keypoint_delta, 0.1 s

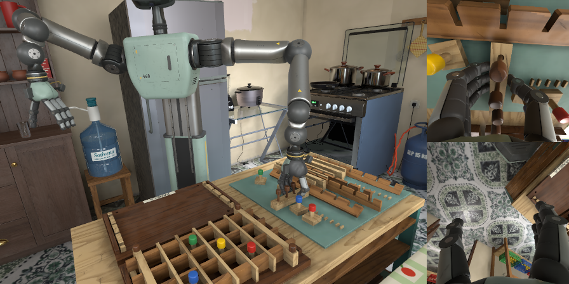R -590 193 887, 0 100 0, 97 0 -23, 126, tips 0 -75 145, 23 74 147, 0 74 147, -23 74 147. L 270 510 855, 1 100 0, 52 -1 -86, 24, tips 0 22 145, 23 -19 146, 0 -19 146, -23 -19 146. Base. Camera 542, -2 32 95, 100 6 0

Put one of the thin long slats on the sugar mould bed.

R500500500i500500500m500500500r500500500 L500500500497500505503500495t500501500i500499500m500499500r500499500
